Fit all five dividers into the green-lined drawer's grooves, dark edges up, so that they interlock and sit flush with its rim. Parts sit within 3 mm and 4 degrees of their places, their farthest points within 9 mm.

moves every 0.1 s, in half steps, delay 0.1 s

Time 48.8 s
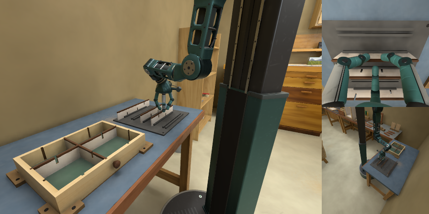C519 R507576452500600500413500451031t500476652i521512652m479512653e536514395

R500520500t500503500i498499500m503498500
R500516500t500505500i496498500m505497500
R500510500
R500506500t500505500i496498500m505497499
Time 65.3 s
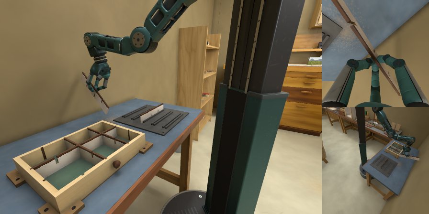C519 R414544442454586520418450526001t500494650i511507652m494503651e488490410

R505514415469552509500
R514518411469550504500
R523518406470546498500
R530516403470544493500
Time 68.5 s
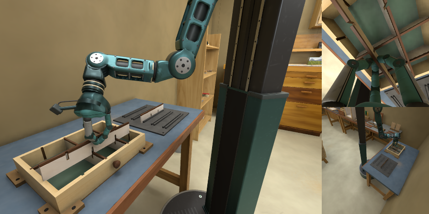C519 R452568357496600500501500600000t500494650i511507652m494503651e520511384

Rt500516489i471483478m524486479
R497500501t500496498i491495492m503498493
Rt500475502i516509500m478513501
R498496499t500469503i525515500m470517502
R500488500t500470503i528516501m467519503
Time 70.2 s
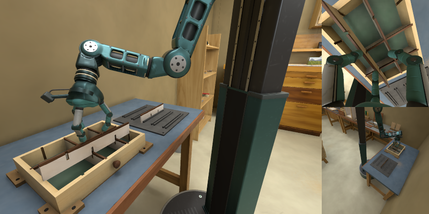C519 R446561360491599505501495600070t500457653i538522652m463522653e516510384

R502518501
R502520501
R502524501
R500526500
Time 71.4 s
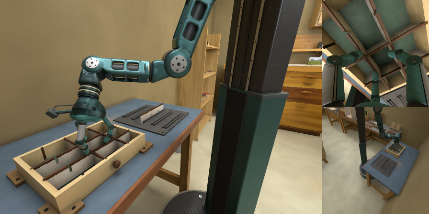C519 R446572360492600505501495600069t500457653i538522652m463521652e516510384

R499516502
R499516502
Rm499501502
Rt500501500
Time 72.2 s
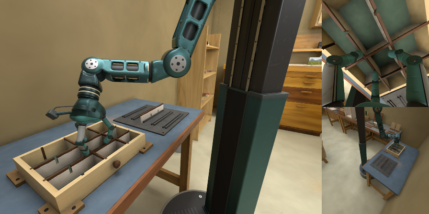C519 R446572360492600505501495600069t500457652i538522652m463521653e516510384

R508460529494508512500
R522458558487516520500t500503500i498499500m503498500
R537468586485522528500t500508500i493496500m508495499
R543480601488528532500t500512500i490494500m512493499
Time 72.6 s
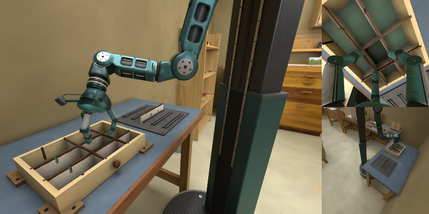C519 R449565370480598499511503599063t500461652i535520652m465520653e529513388

R544492606493530530500t500512500i490494500m511493499
R540498606498532526500t500510500i490494500m510494500
R540504606501534521500t500505500i496497500m504497500
R542506607502534514500t500503500i495497500m504498500
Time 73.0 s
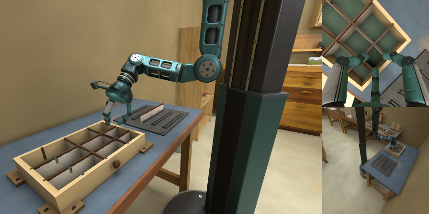C519 R457563392462592502531511594037t500474652i524514653m477513653e547514386

R543506608502534505500t500503499i496498499m504498499
R543506608503534499500t500507498i491495497m509495497
R542510607501534494500t500501500i498499500m502499500
R541512609499534488500t500498501i501501501m498501501
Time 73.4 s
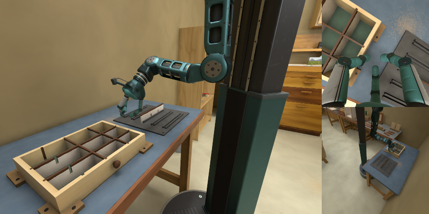C519 R466565414462592512553511584024t500479651i518510651m483510651e550514382

R541512609496534482500
R541512609491532478500
R543514608488530476500
R544514606484530474500
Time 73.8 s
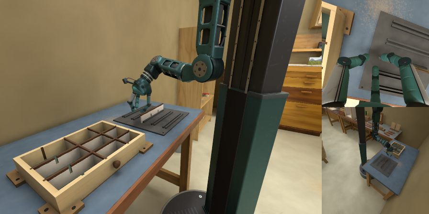C519 R475568436477597513571508570031t500476652i521512652m479512652e542514389

R546514603484530474500
R546512598485528477500
R544514581485522481500
R540512563488516485500
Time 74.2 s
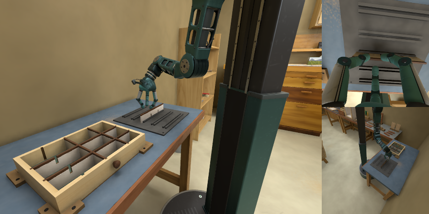C519 R485571456495600503584503554031t500476652i521512652m479512652e534512405

R528508541494512490500
R517504524496508494500
R508502511
hold
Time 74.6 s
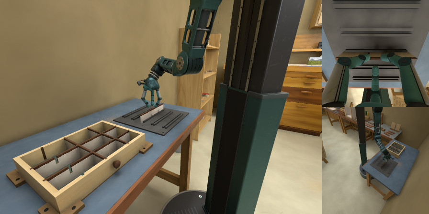C519 R490572462500600499587500549031t500476652i521512652m479512652e533510411

hold
hold
R498508499
R500514500
R500520500
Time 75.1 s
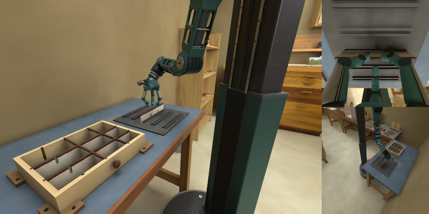C519 R490573462500600499587500549031t500476652i521512652m479512652e532510411

R499524502
R499524502
R500522500t500503500i498499500m502499500
R500516500t500505500i496498500m504498500
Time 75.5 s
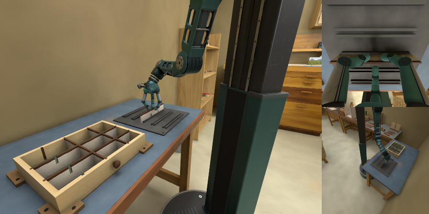C519 R490578462500600500587500549031t500476652i521512652m479512652e532510412

R500510500t500505500m504498500
R500504500t500505500i496498500m504497500
Rt500505500i496498500m504497500
Rt500505500i496498500m504497500
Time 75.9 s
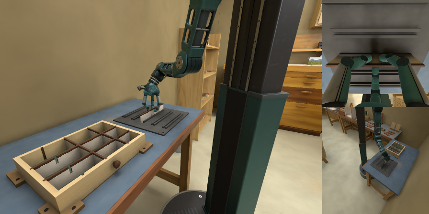C519 R490579462500600500587500549020t500482652i516509652m484509653e532510412

Rt500505500i496497500m505497500
Rt500505500i496497500m505497500
Rt500505500i495497500m505497500
Rt500499500i495497500m500500499
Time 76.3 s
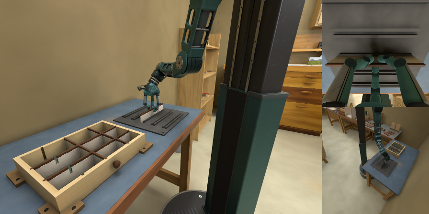C519 R490579462500600500587500549010t500488653i512507653m488507653e532510412

Ri495497500
R500498500t500499499i494497499
R498492499t500506497i493496495m508495496
R498482499t500517492i482490487m521488488
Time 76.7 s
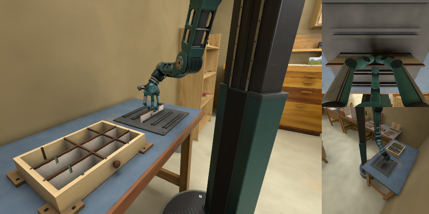C519 R490579462500600500587500549008t500487652i507504653m486508653e532510412

R500476500t500524486i473484476m531482477
R500476500t500523485i471483474m533481474
R500480500t500521486
R500488500
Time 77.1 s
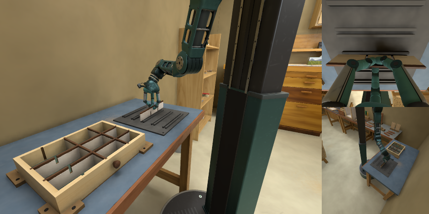C519 R490574462500600500587500549001t500494650i506503651m488507652e532510411

Ri472484475
hold
hold
R490494497499492502500
R480486492500482504500
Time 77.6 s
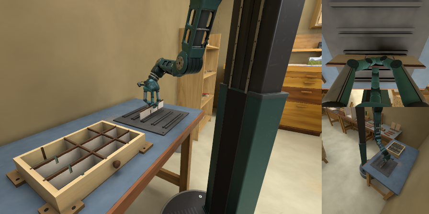C519 R490574462500600500587500549001t500494650i506503651m488507652e532510411

R458478485502464505500
R441472479504448506500
R427474471508436506500
R420478468512432506500
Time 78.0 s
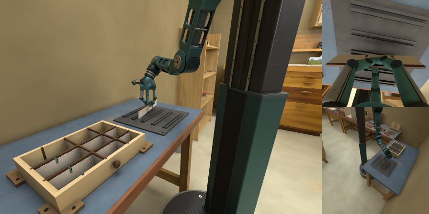C519 R480569458496600501569502572001t500494650i506503651m488507652e527509414

R417484464515430506500
R417486464517430506500
R420488463519430507500
R424490461520430508500
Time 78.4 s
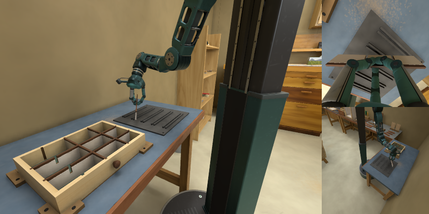C519 R463566451489599509526494596001t500494650i506503651m488507652e517506415

R425490457521430507500
R426490455521430507500
R430490453521430507500
R434492453523430507500
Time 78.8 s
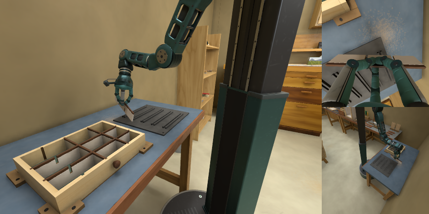C519 R447564443478596516477479595001t500494650i506503651m488507652e508503411

R437492447521430507500
R441494445522430505500
R444494442522428505500
R448498439523428503500
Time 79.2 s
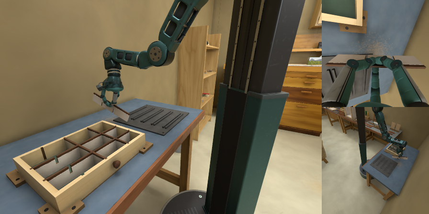C519 R432562430464592517432462562001t500494650i506503651m489507652e502501406

R452498437523428503500
R457498435522428500500
R463498432521428498500
R465496428521428498500
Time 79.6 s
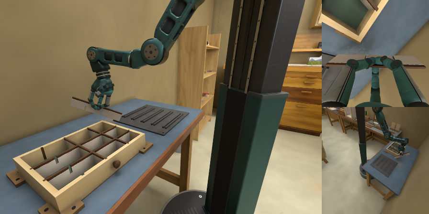C519 R423562417457590511412456514001t500494650i506503651m489507652e497500398

R471498425521428498500
R477498423521428495500
R483496419520428492500
R486494418520428492500
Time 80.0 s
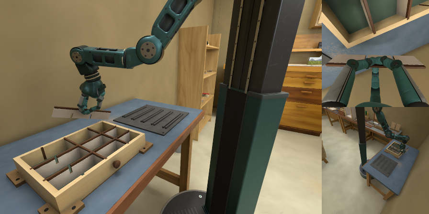C519 R418561401457590501416461462001t500494650i506503651m489507652e494499390

R491494417520428492500
R497494415519428489500
R502492413517430489500
R506492413517430489500
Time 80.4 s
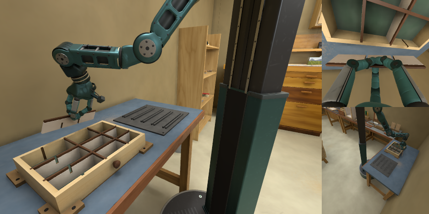C519 R417560385464593494441472425001t500494650i506503651m489507652e493498381

R513494414518430487500
R515494413518430487500
R520494413516430486500
R522496414516430486500
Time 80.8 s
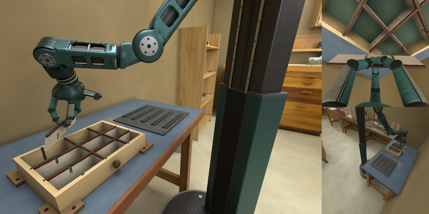C519 R420559367477597491483487402001t500494650i506503651m489507652e494497372

R526502419516432486500
R528510424516434486500
R526516437513442489500
R520518452511454492500
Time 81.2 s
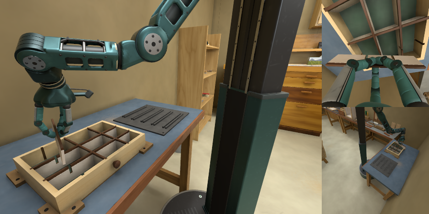C519 R425560351491599495530498405001t500494650i506503651m489507652e496496365

R516516470507468495500
R511510483504480497500
R505506494
R501502498
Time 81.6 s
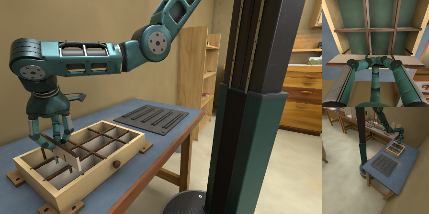C519 R428563345495600498549501413001t500494650i506503651m489507652e497497363

R498500499500500500500
hold
hold
R502502501
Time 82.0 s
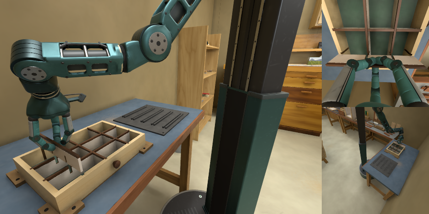C519 R428563345495600498550501413001t500494650i506503651m489507652e497496362

R501506503
R499512502
R500514500
R500514500
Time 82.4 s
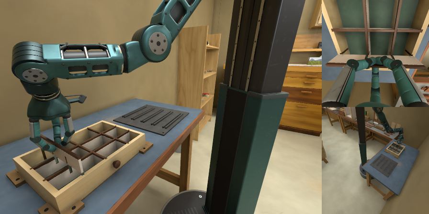C519 R428565345495600498550501413001t500494650i506503651m489507652e497496362

R500514500
R500512500
R500510500
R500508500
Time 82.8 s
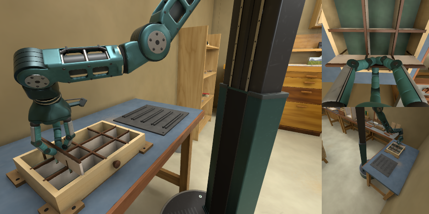C519 R429568345495600498550501413001t500494650i506503651m489507652e496496362

hold
hold
hold
R500500500
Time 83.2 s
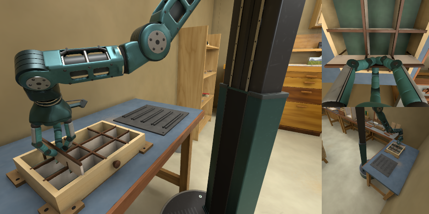C519 R429568345495600498550501413001t500494650i506503651m488507652e496496362

hold
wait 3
Rt500511491i481489483m523486482
R498500499t500488500i505503497m500500496
Rt500470502i528516501m479512500
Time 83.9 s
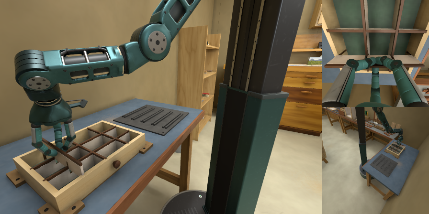C519 R429568345495600498550501413003t500492649i506504650m488507651e497496362

Rt500464504i528516503m474515501
Rt500474502i529517503m476514502
Rt500489500i514508500m489507500
Rt500498500i505503500
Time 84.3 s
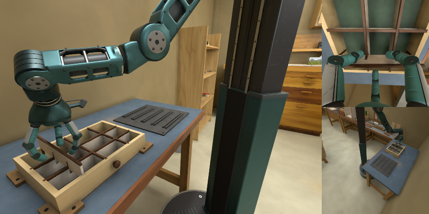C519 R428568345495600498549501413069t500457652i537522653m463521652e496496362

hold
hold
R500498500
R500492500
R502484501
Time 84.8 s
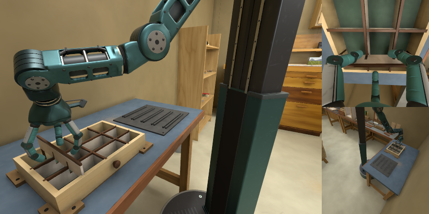C519 R428567345495600498550501413070t500457652i537522653m462522652e496496362

R500474500498498499500
R497468496
R493468492497500501500
R489472486495502502500
